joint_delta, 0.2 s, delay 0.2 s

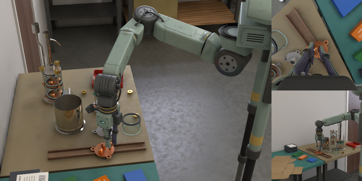R joints 18 102 -100 108 -81 77 98, 621 276 59, 0 0 -100, 17 99 0, 15. Torso joints 581. Base. Camera 267 1300 1026, 20 -80 -57, -97 -24 0

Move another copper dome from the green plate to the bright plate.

R498493490499491493501495 B500500500
